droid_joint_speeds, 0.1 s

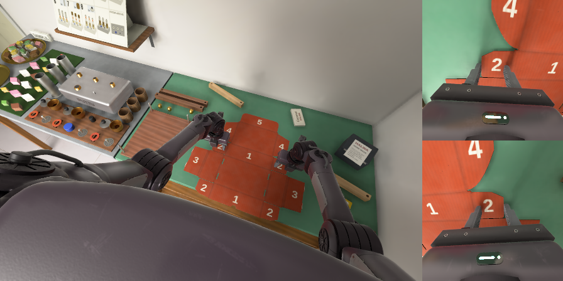R joints 28 3 -11 39 -23 -59 30, 556 -160 16, 8 9 -99, 0 -100 -9, 51. L joints 27 2 -11 40 -22 -59 30, 554 155 15, 7 -8 -99, 1 -100 8, 51. Torso joints 946. Base. Camera 119 24 840, 47 18 -86, 36 -93 0

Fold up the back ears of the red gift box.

[0.05, -0.07, -0.06, -0.08, 0.07, 0.02, 0.00, 0.55, 0.04, -0.05, -0.04, -0.06, 0.06, 0.01, 0.01, 0.55, 0.000, 0.000, 0.000, 0.00]
